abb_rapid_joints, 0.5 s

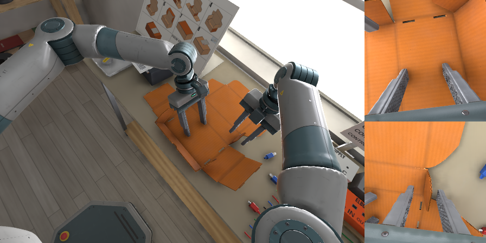R joints 106 4 -118 43 -53 93 36, 739 -75 49, -19 2 -98, -6 -100 -1, 46. L joints 91 31 -86 89 105 -73 -36, 658 55 19, -2 -43 -90, -100 5 0, 69. Torso joints 606. Base. Camera 389 -88 601, 37 29 -88, 74 -67 9
T_ROB_R: MoveAbsJ [105.5,4.1,-117.7,42.8,-53.2,93.1,36.4], vmax, fine, tool0;
T_ROB_R: g_MoveTo 46.4;
T_ROB_L: MoveAbsJ [90.9,31.0,-86.3,89.0,105.2,-73.4,-36.5], vmax, fine, tool0;
T_ROB_L: g_MoveTo 68.5;
Set_torso [606.4];
Set_base [0.0,0.0,0.0];

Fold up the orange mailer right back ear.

T_ROB_R: MoveAbsJ [105.4,4.2,-117.8,43.0,-53.5,92.8,36.4], vmax, fine, tool0;
T_ROB_L: MoveAbsJ [90.4,30.9,-86.7,89.0,104.6,-72.9,-36.5], vmax, fine, tool0;
T_ROB_L: g_MoveTo 68.4;
